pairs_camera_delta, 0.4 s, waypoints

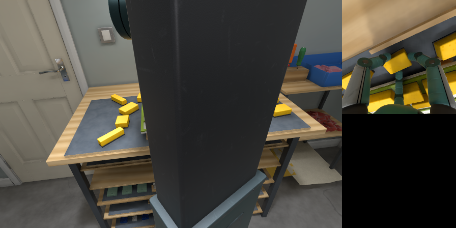R 90 -136 1059, 6 83 55, 66 38 -65, 47, tips 0 -30 155, 28 16 155, -28 16 154. Base. Camera 1404, -5 -83 -55

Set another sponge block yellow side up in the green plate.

position x=-1 y=-24 z=-26 rotation rx=+0.3 ry=-0.1 rz=+0.1 grip=-15 thumb thumb_x=+0 thumb_y=+6 thumb_z=-4 index index_x=-8 index_y=-5 index_z=-5 middle middle_x=+8 middle_y=-4 middle_z=-4 | base forward=+0 left=+0 turn_left=+0.0
